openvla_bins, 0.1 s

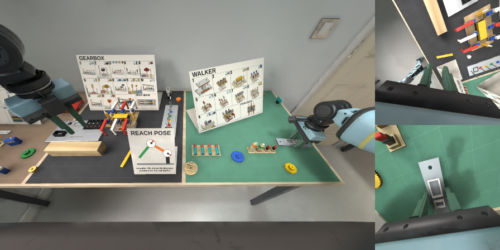R 517 83 607, 0 65 76, 9 -75 65, 39. L -328 3 367, 1 65 76, 60 -61 52, 24. Base. Head 0 49. Camera 1305, 0 -66 -76

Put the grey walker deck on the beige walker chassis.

128 127 127 128 128 128 67 128 128 128 128 128 128 56 128 128 128 128 128
